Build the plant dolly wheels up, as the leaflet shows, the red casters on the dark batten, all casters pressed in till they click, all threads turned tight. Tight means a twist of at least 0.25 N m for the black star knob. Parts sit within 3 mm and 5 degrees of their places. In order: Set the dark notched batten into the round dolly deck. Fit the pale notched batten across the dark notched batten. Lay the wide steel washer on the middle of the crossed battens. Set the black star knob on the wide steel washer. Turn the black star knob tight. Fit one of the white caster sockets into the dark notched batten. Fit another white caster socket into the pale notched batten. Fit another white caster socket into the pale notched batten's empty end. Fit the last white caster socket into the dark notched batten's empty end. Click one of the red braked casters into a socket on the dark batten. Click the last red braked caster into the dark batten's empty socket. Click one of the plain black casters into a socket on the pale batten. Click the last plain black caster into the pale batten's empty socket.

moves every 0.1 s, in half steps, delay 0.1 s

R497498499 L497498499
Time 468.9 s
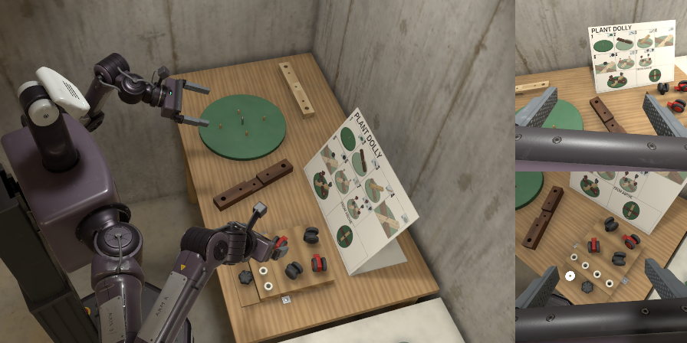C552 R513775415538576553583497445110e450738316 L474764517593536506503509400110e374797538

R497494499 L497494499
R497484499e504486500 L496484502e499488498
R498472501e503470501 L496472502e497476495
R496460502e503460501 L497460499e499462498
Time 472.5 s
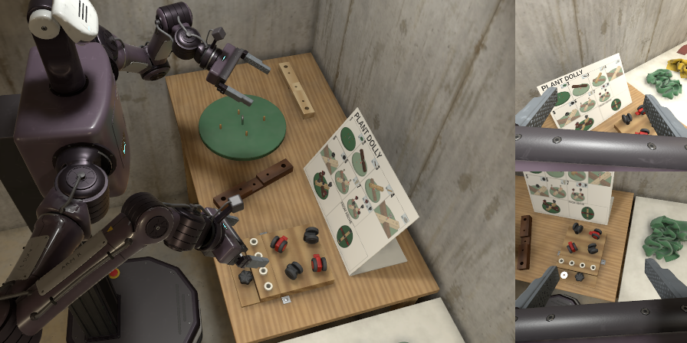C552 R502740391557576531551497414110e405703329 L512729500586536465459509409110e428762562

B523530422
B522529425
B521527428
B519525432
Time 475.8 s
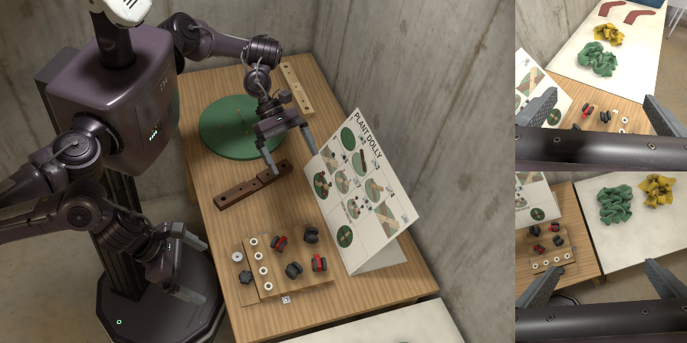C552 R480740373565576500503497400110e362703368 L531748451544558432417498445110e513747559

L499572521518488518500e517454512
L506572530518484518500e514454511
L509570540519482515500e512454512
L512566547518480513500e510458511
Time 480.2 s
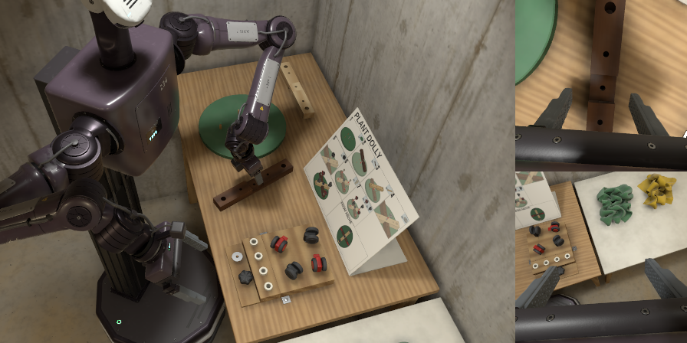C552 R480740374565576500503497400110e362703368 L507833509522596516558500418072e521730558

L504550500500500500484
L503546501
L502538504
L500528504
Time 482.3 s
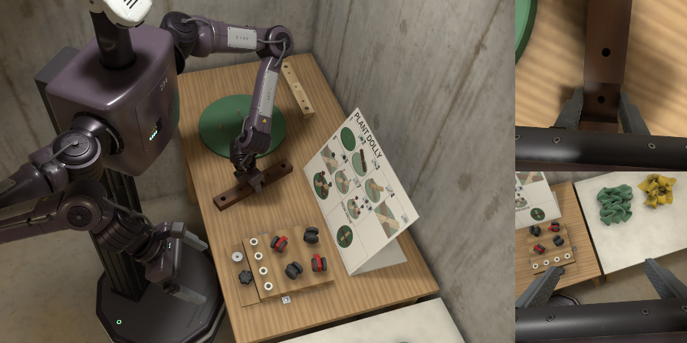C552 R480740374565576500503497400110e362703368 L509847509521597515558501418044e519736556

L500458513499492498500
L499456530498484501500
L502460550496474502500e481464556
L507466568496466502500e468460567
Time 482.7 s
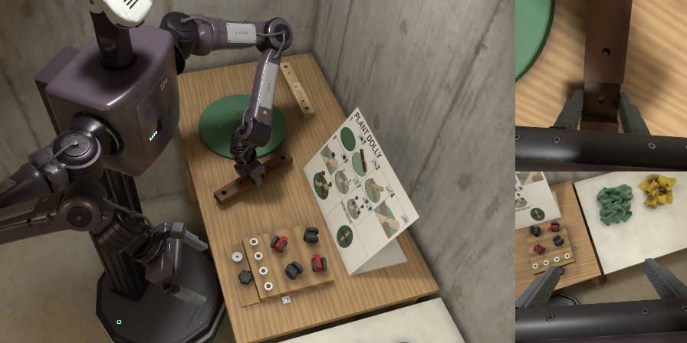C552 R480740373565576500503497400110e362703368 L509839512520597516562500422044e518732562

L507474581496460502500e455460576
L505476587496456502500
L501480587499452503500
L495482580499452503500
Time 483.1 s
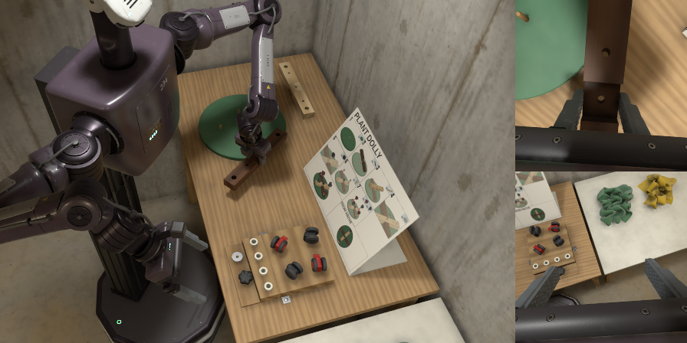C552 R480740374565576500503497400110e362703368 L511833529513597518583499444044e508723579

L493484580500452500500
L488484580500452500500
L484484580503454501500
L477484580504454500500
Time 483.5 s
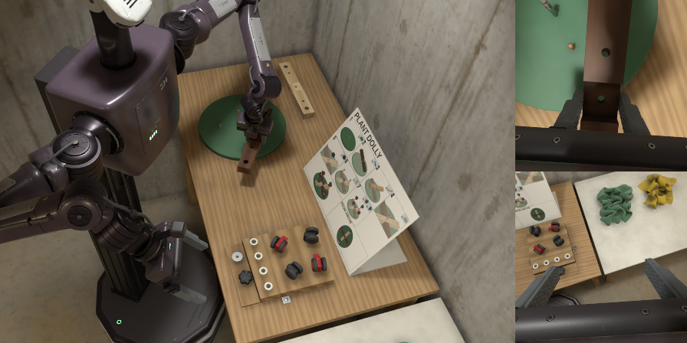C552 R480740374565576500503497400110e362703368 L509829547505598521598500478044e494717592

L471486586504454500500
L466488588504454500500
L464494580504462500500
L467500568504472500500
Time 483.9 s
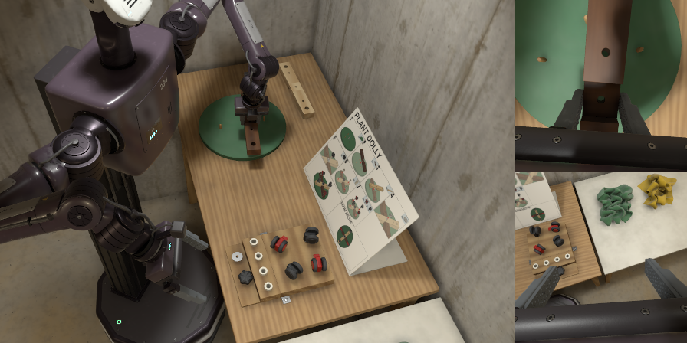C552 R480740374565576500503497400110e362703368 L504827565496597524599500513044e478712599

L475506548503484501500e465492511
L486512531e481500507
L495508513
L497502504
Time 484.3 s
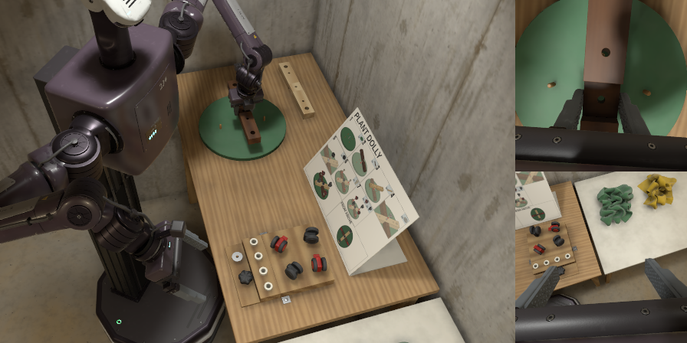C552 R480740374565576500503497400110e363703368 L499828577493597525596500527044e470709602

hold
hold
hold
hold
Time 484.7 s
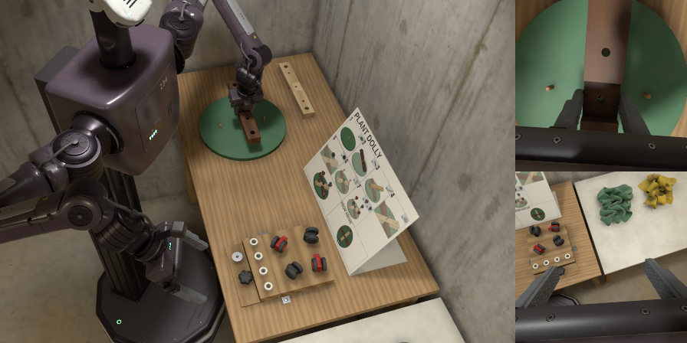C552 R480740374565576500503497400110e363703368 L499829577493597525596500527044e470709602

hold
L498498496
hold
hold
hold
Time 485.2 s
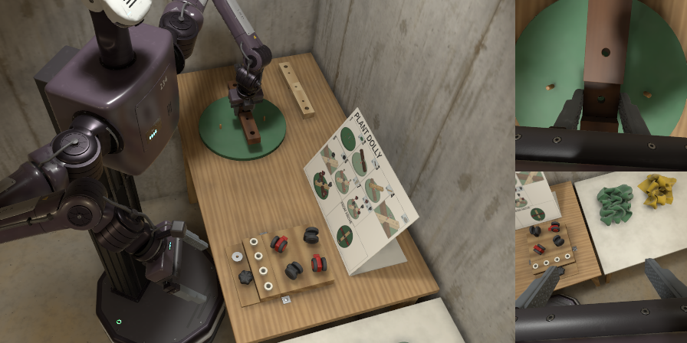C552 R480740374565576500503497400110e363703368 L499829577493597525596500527044e470709602

L496500500
L496504500
L496508500
L496508500500498500500
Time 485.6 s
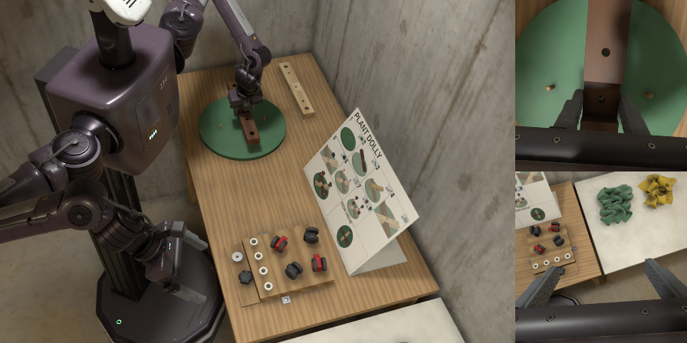C552 R480740374565576500503497400110e363703368 L498830577493597525596500527044e470709602

L497508499
L497508499
L498510501
L498510501
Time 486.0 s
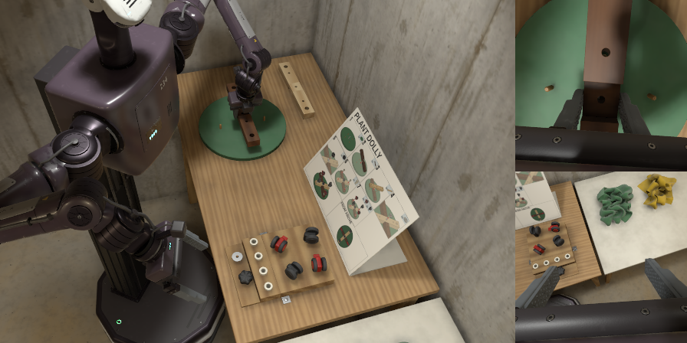C552 R480740374565576500503497400110e363703368 L498832577492597525596501528044e472710601

L497508499
L497508499
L498508501
L498510501
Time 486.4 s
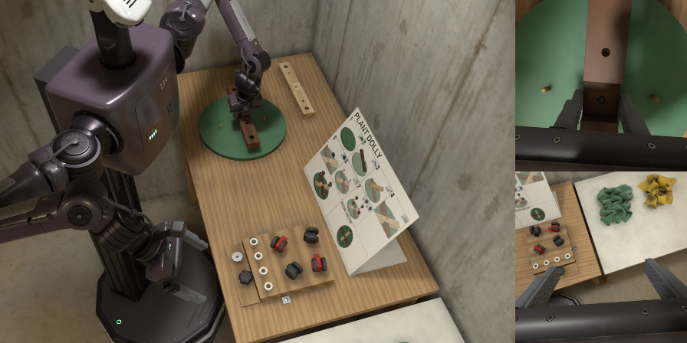C552 R480740374565576500503497400110e362703368 L498835577492597525596500528044e475711601

L499510498
L499508498
L498508501
L498508501
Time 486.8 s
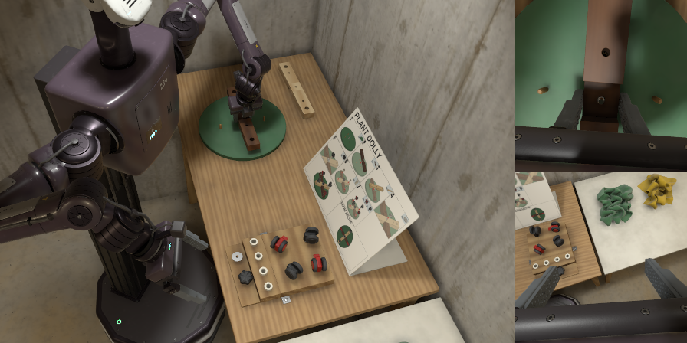C552 R480740374565576500503497400110e362703368 L498837577492597525596501528044e477712600

L497508499
L497510499
L498510501
L498508501
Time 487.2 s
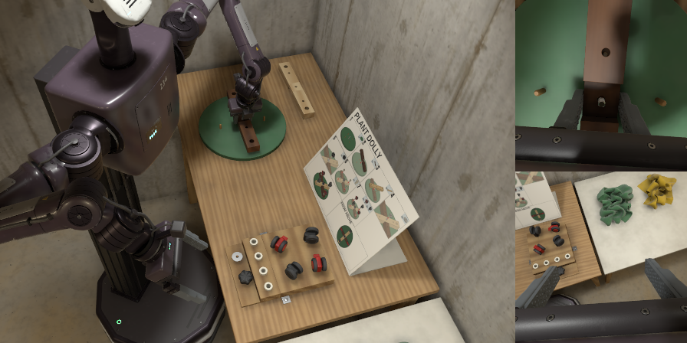C552 R480740374565576500503497400110e362703368 L498840577492597525596501527044e479712599

L497508499
L497510499
L498510501
L498508501
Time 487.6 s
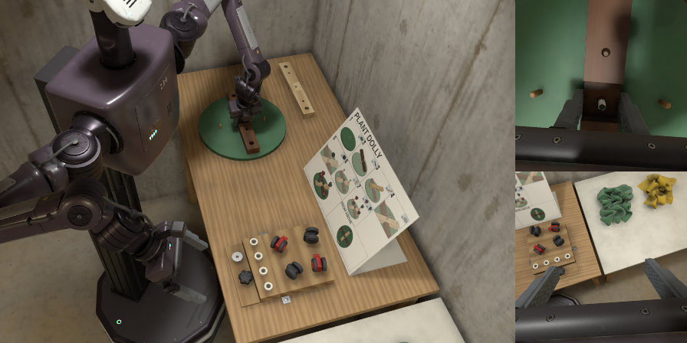C552 R480740374565576500503497400110e362703368 L498842577492597525596500528044e481713598

hold
L498498501
L497498499
hold
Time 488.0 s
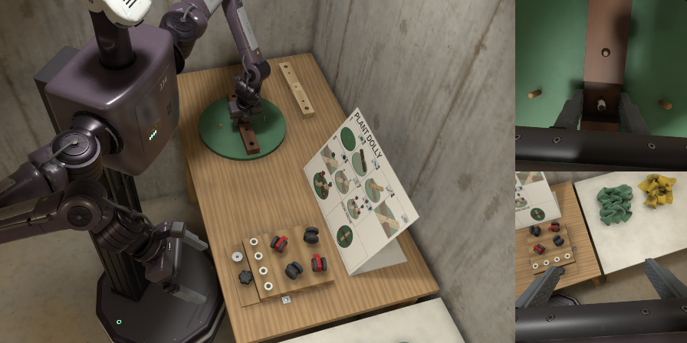C552 R480740374565576500503497400110e362703368 L498843577493597525596500528044e482714598

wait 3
L497496499500500500514
hold
L498496501
hold
hold
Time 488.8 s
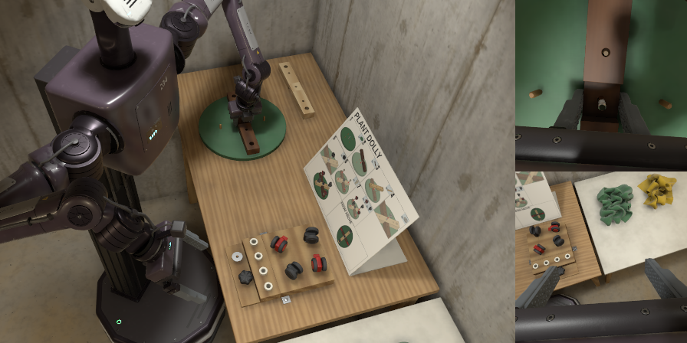C552 R480740374565576500503497400110e362703368 L498842577492597525596501527044e482714598

hold
hold
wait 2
L498484501
L498466501
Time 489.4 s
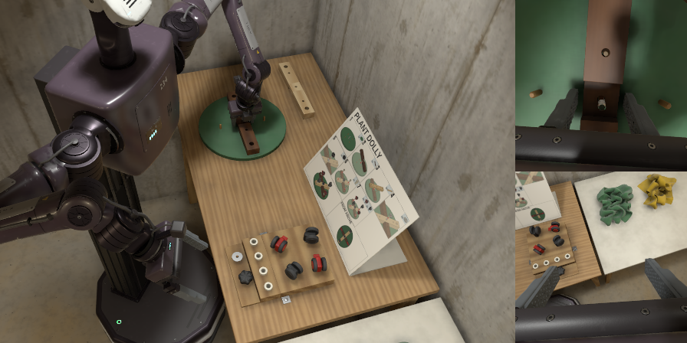C552 R480740374565576500503497400110e362703368 L498842577492597525596501527058e482714598

L500450500
L504444503501500497503
L517448512500502496500
L534458523501502493505
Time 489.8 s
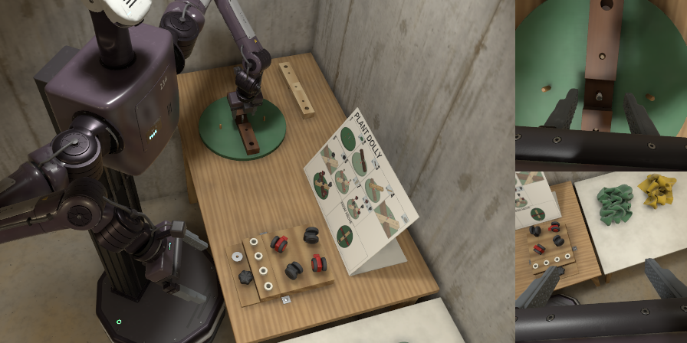C552 R480740374565576500503497400110e362703368 L499831577494597525596499527058e473710601

L557470534499504485500
L576480545498506479508
L591488558500504482500
L599494565501502488503
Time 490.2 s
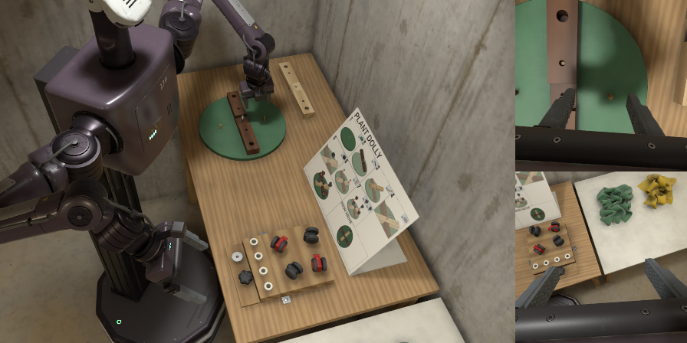C552 R480740374565576500503497400110e363703368 L513825586506597524596488524066e465707602

L604500567501502493500
L602504566504500500503
L590506565507496514500
L580508563508492525500
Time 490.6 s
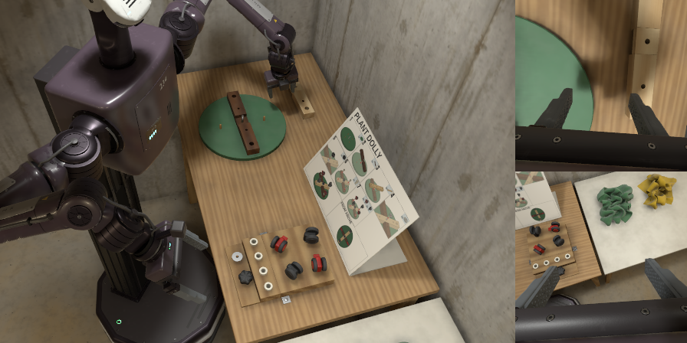C552 R480740374565576500503497400110e363703368 L536826601507596526596487524072e474710601

L571510554507492523500
L562512548507496514500
L538514537505498506500
L517516525
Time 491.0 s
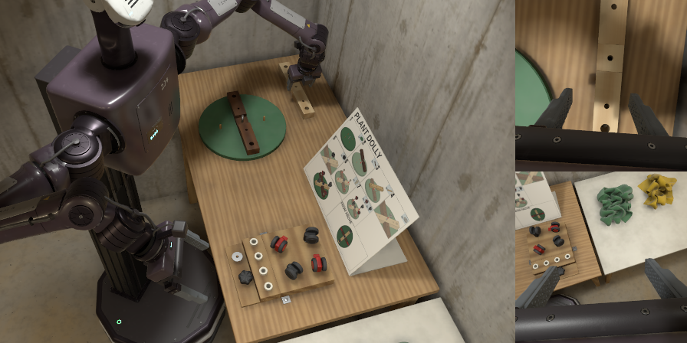C552 R481740374565576500503497400110e362703368 L551829612492595530596500527072e496718591

L506510513
hold
L498498501
hold
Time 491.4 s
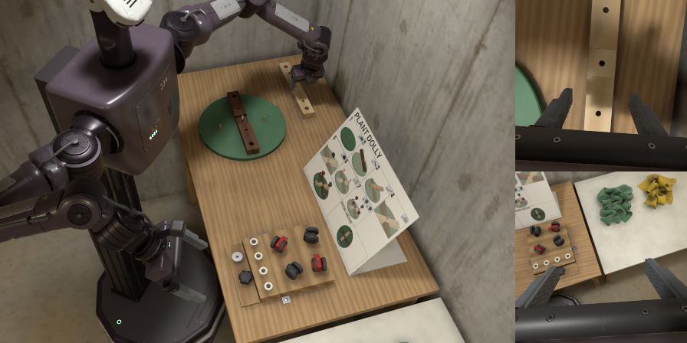C552 R480739374565576500503497400110e362703368 L553831614491595531596500528072e500720587

L497500499500500500495
L496508502
L496518504500500500489
L494534505500498500500e520514481
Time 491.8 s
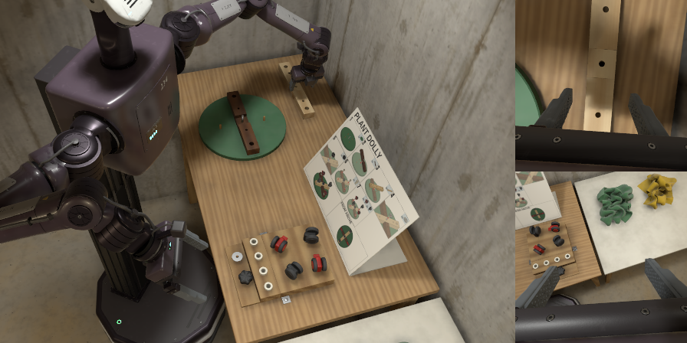C552 R480740374565576500503497400110e362703368 L553833615491595531596500528072e500721587

L494548505500498500484
L496546504
L496538504
L497526504
